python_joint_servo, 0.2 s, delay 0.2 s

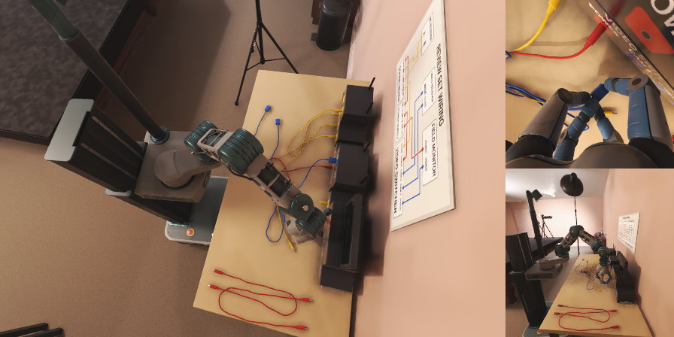R joints -23 57 42 86 0 57 66, 568 -176 46, -7 5 -100, -17 -98 -3, 2, tips 0 -11 158, 47 0 157, 0 10 157, 8 0 142. Torso joints 572. Base. Camera 506 -336 1064, -13 36 -92, 99 11 -10
arm.servo_j([-0.394, 0.990, 0.731, 1.502, -0.002, 0.991, 1.150])
arm.gripper.move(0.002)
arm.move_thumb(0.000, -0.011, 0.158)
arm.move_index(0.047, 0.000, 0.157)
arm.move_middle(0.000, 0.010, 0.157)
arm.move_ring(0.008, 0.000, 0.142)
torso.move(0.572)
base.move(0.000, 0.000, 0.000)

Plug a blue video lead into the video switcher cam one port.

arm.servo_j([-0.392, 0.987, 0.717, 1.499, -0.002, 1.010, 1.151])
arm.gripper.move(0.000)
arm.move_thumb(0.000, -0.006, 0.154)
arm.move_middle(0.000, 0.003, 0.153)
arm.move_ring(0.007, 0.000, 0.142)
